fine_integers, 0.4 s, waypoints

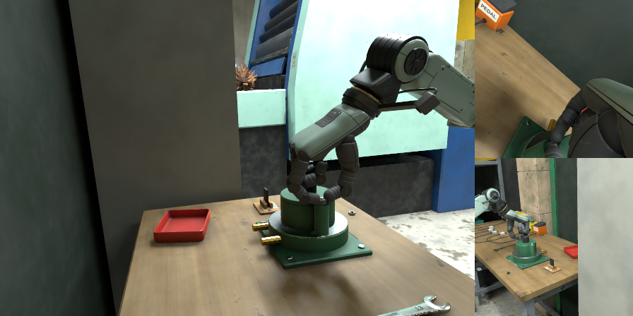R 689 153 914, 0 -11 -99, 100 -2 0, 0, tips 22 42 129, 25 68 130, 8 52 81, -13 50 72. Camera 896 643 1110, -14 -97 -21, -99 15 -5
68941,15284,91436,21845,21508,-1154,0,2177,4155,12890,2476,6836,13020,804,5245,8111,-1331,4952,7195

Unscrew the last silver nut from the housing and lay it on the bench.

69102,15402,91340,14955,26548,-840,0,2275,5067,12494,2582,6145,12728,804,5370,7746,-1333,5076,6831
